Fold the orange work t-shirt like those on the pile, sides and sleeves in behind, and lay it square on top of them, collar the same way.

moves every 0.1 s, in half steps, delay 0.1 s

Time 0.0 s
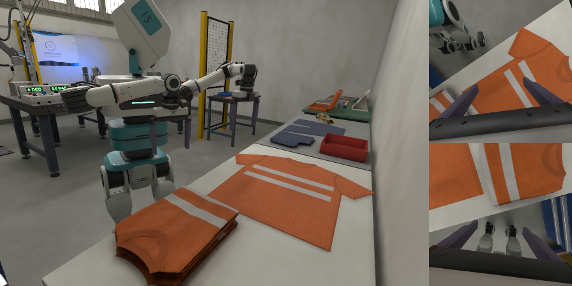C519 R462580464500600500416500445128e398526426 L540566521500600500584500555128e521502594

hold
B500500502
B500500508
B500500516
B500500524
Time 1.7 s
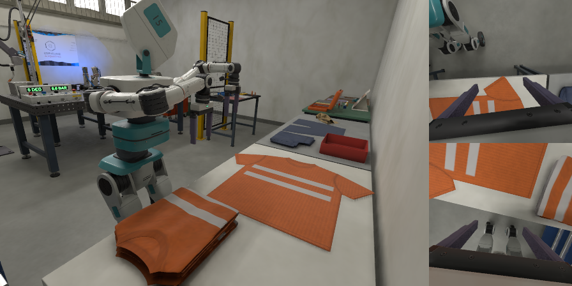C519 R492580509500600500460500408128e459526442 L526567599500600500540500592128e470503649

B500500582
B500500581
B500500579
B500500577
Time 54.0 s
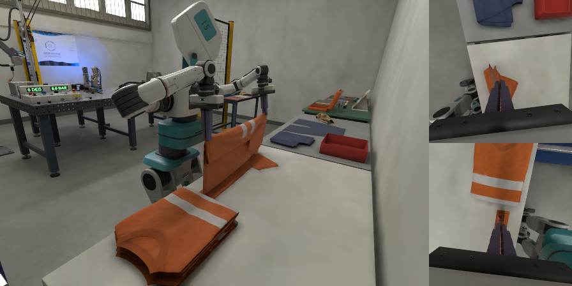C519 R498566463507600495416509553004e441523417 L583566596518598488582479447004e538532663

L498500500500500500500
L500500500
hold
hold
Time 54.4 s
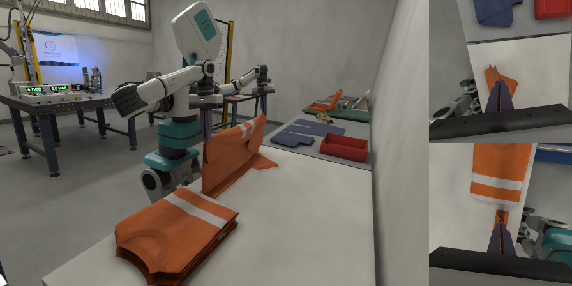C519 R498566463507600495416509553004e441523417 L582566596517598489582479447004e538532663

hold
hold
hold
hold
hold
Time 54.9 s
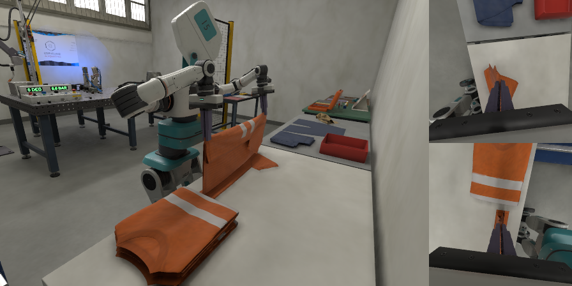C519 R498566463507600495416509553004e441523417 L582566596517598489582479447004e538532663

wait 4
R495498503 L496500503
R489498506 L491500506
R484500510500500502500 L484500510
R480500512 L480500512
R478502513503500504500 L479502515
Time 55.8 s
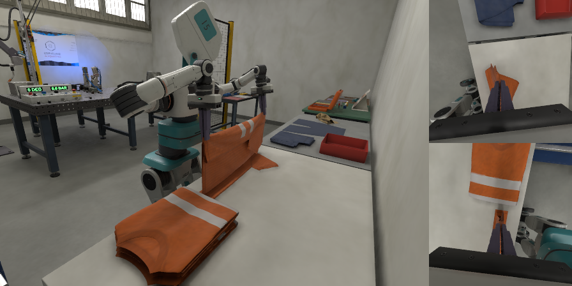C519 R495566465506600496416508553004e440523417 L580566598518598489582479447004e534531666

R476504513 L477502515
R477506515503500505500 L477504515
R479508515 L478508513e468496515
R484520510 L486520511e472500512
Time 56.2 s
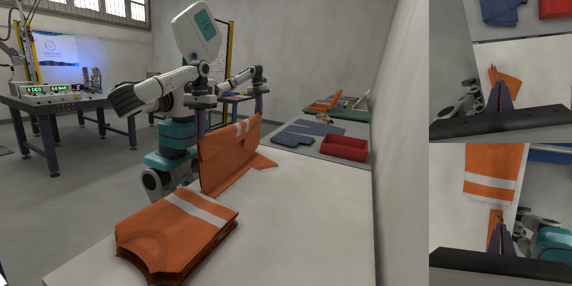C519 R490567468504600498416504554004e439523417 L575567601518598489582479447004e526529669

R491530506500500502500 L491530506e475498509
R502532500 L500532500500500502500e492498502
R509530494 L511530494503500504500e513500495
R518526488 L520526488503500504500
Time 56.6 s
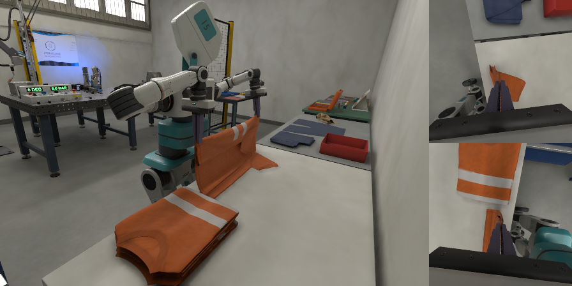C519 R489573468503600498416503554004e438526416 L574573602516598489583480447004e525529670

R523524485 L523524485503500504500
R529524482502500502500 L527524482503500504500
R530524479 L531524481503500504500
R528522480 L531522481503500504500
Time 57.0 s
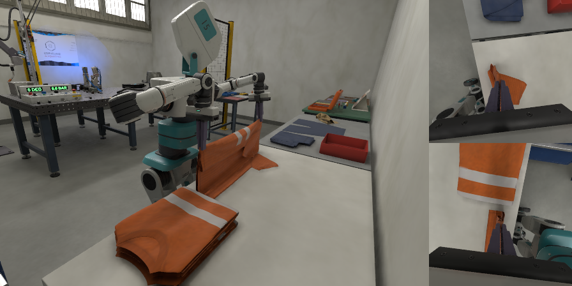C519 R494579465502600499416502554004e440529416 L579579598513599491583485447004e534531665

R527522482 L527522482503500504500
R525524484 L525524484503500504500
R525524484 L525524484
R523524485500500500500 L523524485502500502500
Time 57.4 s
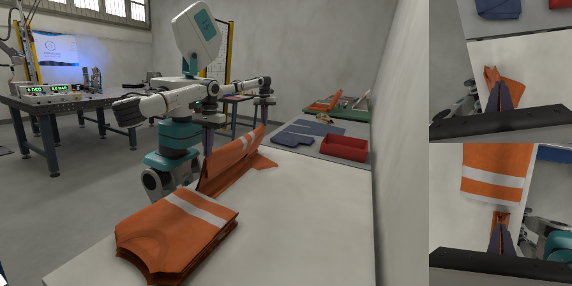C519 R500584461501600499416502554004e442532416 L585584594509599493584489446004e542535661

R523524485 L523524485503500504500
R523524485 L523524485503500504500
R523524485500500500500 L523526485503500504500
R521524485 L524526487503500504500
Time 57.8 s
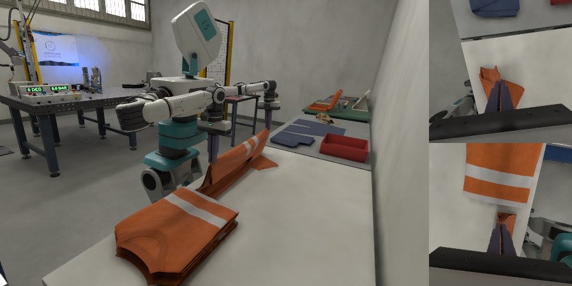C519 R506590458501600500416501554004e444535416 L590590591506600495584492446004e548539656

R523524485 L521524485503500504500
R523524485500500500500e513502501 L521524485502500502500
R523526485 L523524485503500504500
R523524485500500500500 L524524487503500504500
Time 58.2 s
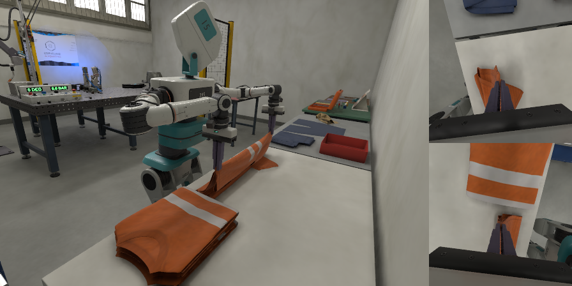C519 R511595454500600500416500554004e447536417 L595595588504600497584496446004e553542650

R523524485 L523524485503500504500
R521526485 L523524485
R521526485500500502500 L523526485503500504500
R523524485503500504500 L524526487503500504500
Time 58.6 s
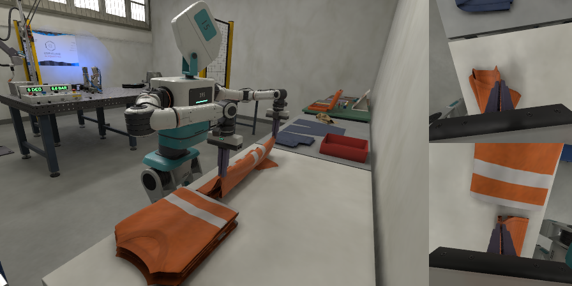C519 R516601451500600500415500553004e450538417 L601601584500600499584499446004e558546644

R523524485503500504500 L523526485503500504500
R521526485503500504500 L521524485503500504500
R521526485503500504500 L522524487503500504500
R523526485503500504500 L521526485503500504500
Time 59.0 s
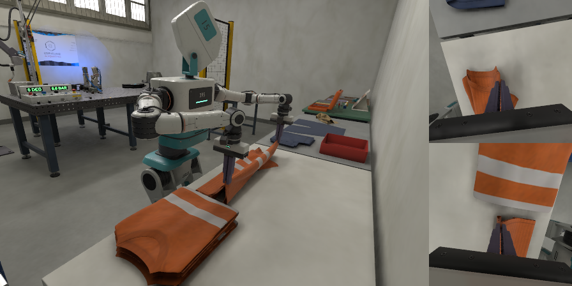C519 R521607448496600503416495553004e454541418 L606607581497600501584504446004e562549638

R523524485501500504500 L523526485503500504500
R523526485501500504500 L523524485503500504500
R521526485503500504500 L522526487503500504500
R521526485503500504500 L522526487505500503500
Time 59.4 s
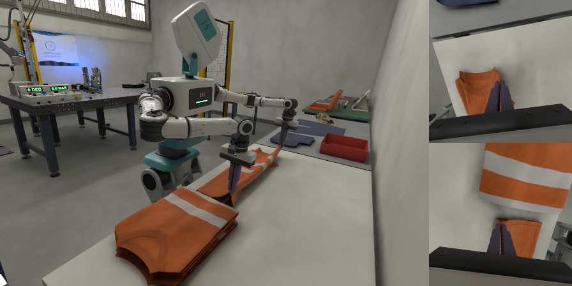C519 R526613445493600504416491553004e460543420 L611612578493600503584508446004e565552630

R521526485503500504500 L523526485503500504500
R521526485503500504500 L523526485503500504500
R522526487503500504500 L521526485503500504500
R524526487501500504500 L521526485503500504500
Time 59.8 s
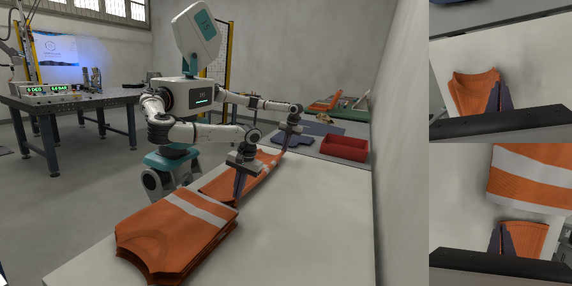C519 R531618442489599507416487553004e465546422 L616618575490599506583512446004e568554621

R521526485501500504500 L521526485503500504500
R520524488 L520524488502500502500
R518520488502500502500 L518520488502500502500
R514516491 L514516491
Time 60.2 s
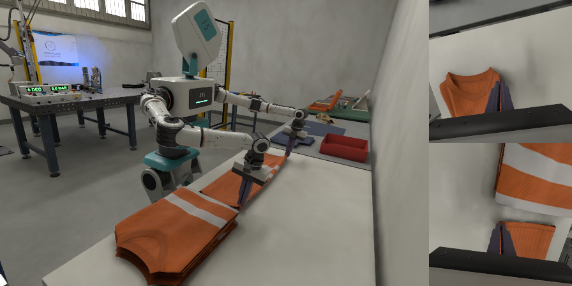C519 R535624439487599508417484553004e471548425 L620624572487599508583515447004e570555612

R513514493500500502500 L513514493502500502500
R509510492 L509510496
R505506495 L505506495
R502504498
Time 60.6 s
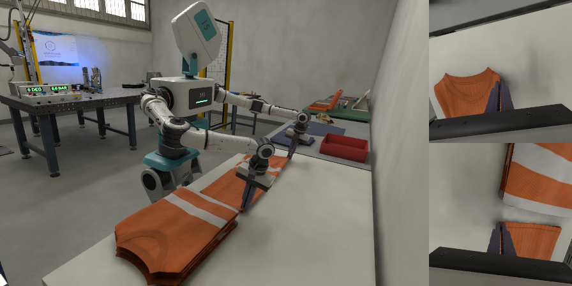C519 R538627437485598509417483553004e473549427 L623627570486599509583517447004e571556608

L502502500
hold
L500500500500500502500
hold
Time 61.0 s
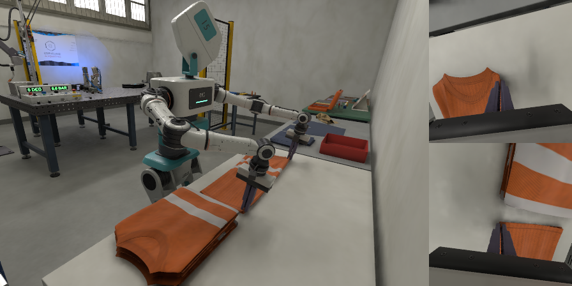C519 R538627437485599509417483553004e473549427 L623627570486599509583516447004e571556607

hold
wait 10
R502500500
R505500497 L502500498
R507500494 L504500497
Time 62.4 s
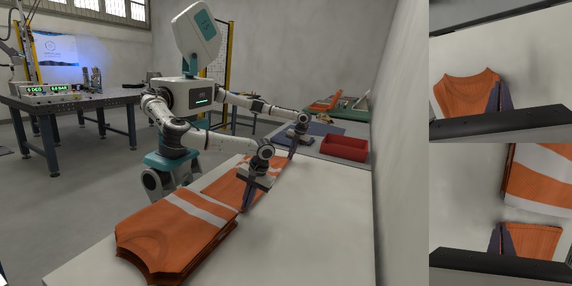C519 R538627437485599509417483553004e474549427 L623627570486599509583517447004e571556607

R509500494 L505500497
R513498493 L505498497
R515498493 L505498497
R512500491 L507500496
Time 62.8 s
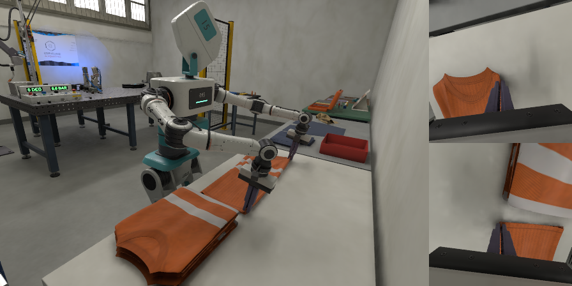C519 R541627436485598509417483553004e476549429 L624627569485599509583517447004e571555605

R512500491 L507500494
R512500491 L505500497
R512500491 L505500497
R513498493 L505500497
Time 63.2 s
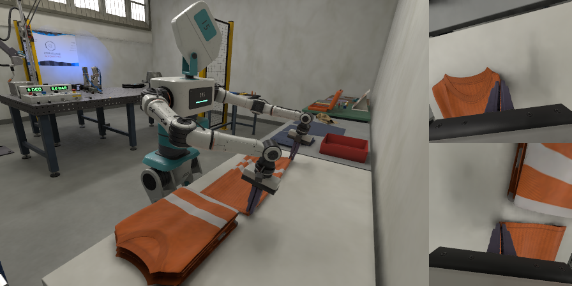C519 R543627434485598509417483553004e479549431 L625627569486599509583517447004e572555602

R511498494 L505500497
R509500494
R505500495 L502498500
R504500497
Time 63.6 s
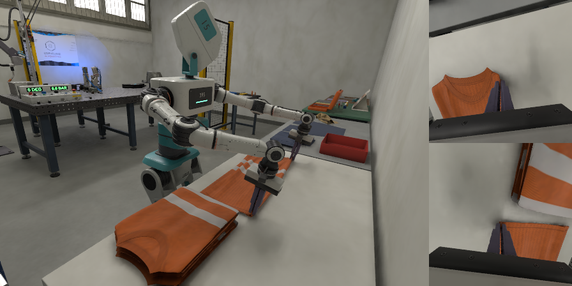C519 R545627432485598509417483553004e481549432 L626627568486599509583517447004e572554601

hold
hold
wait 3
L502500500
R504500497 L504500497500500498500
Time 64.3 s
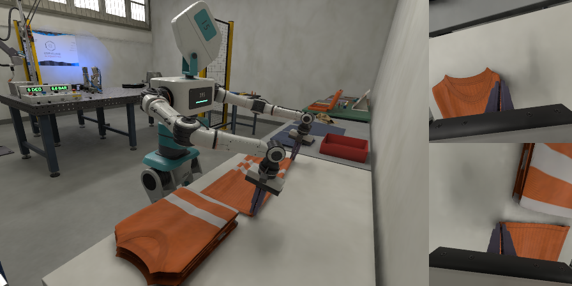C519 R546627432486599509417483553004e481549432 L626627568486599509583517447004e572554600

R505500495 L505500497
R507500496500500498500 L505500497497500496500
R509500496 L505500495497500496500
R509498494498500498500 L505500497497500496500
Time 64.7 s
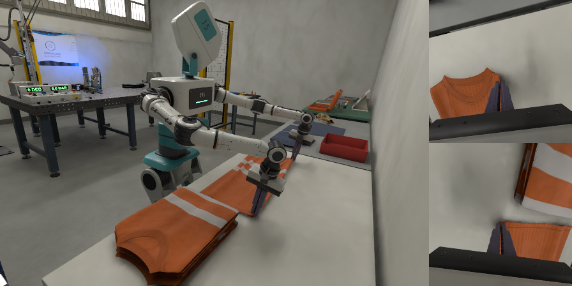C519 R547627431486599509417484553004e483549433 L628627567488599507583514446004e572555601

R509498494498500498500 L507500496497500496500
R509500494 L507500496497500496500
R509500494500500498500 L507500494497500496500
R507500494 L507500494497500496500
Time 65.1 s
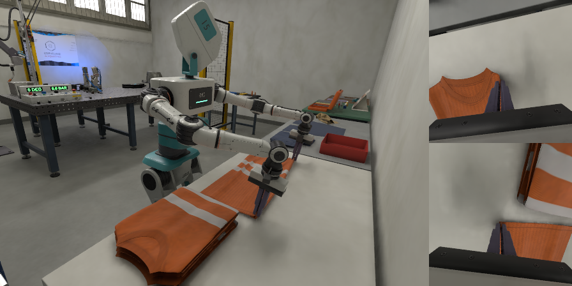C519 R549626430487599508416485553004e484549434 L629626566491599505584510446004e572555602

R505500495500500498500 L504500497499500496500
R505500497 L502500500
L502500500
hold
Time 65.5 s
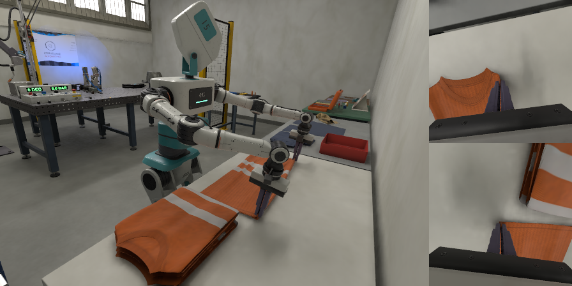C519 R550626429488599508416486553004e485549435 L630626566493600505584509446004e572555603

hold
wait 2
R500500500500500500516 L500500500498500500516
R500498500500500500532 L500498500498500500532
hold
